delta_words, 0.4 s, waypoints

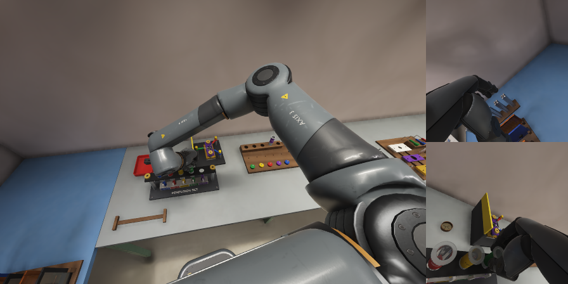R -105 551 357, 10 99 3, 36 -7 93, 12, tips 17 31 123, 25 59 124, 6 59 124, -14 43 56. L -663 366 25, -1 100 0, 100 1 7, 96, tips 17 13 122, 29 -106 123, 6 -107 125, -18 -107 121. Base. Head -17 48. Camera 722, 0 74 67, 100 0 0

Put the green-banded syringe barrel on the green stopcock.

R right 1 down 8 away 1 tipaway 0 close 12t503531487i499484493m500482490r500500500 L away 1 tipaway 0
